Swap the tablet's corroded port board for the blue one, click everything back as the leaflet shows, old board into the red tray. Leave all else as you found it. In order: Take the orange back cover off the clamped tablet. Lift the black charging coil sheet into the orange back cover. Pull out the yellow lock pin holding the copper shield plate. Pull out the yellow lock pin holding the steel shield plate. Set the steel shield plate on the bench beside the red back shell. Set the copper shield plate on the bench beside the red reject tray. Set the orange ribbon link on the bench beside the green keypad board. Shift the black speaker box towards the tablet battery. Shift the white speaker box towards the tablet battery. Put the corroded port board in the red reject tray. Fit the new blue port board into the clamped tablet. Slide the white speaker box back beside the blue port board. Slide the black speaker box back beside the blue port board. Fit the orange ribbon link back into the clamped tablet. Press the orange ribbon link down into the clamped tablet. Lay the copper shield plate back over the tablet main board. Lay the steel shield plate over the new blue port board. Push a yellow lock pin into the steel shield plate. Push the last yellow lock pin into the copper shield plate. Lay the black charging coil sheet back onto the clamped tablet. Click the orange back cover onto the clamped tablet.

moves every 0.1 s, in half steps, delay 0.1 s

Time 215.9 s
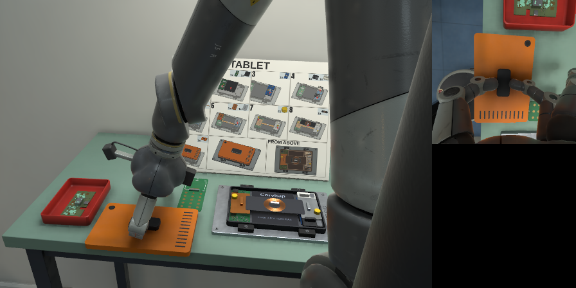C527 R467614386469595507509495599020t500476658i530625657m500520660r470625657e529476327

Rt500508496i500493506m500486492r500493506
Ri500492506r500492506
Rt500510496i500492506m500484492r500492506
Ri500492506r500492506
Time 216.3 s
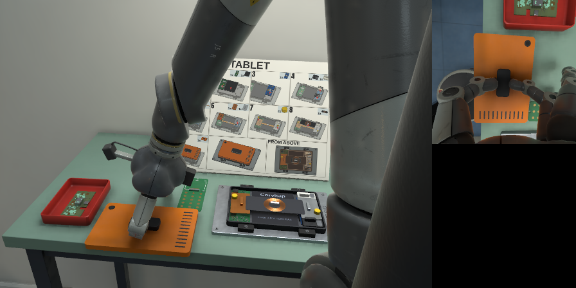C527 R467614386469595507509496599020t500476658i530616664m500520660r470616664e529476327

Ri500492505r500492505
R500492500i500492505r500492505
R500480500i500492505r500492505
R502464499t500510495i500492505r500492505
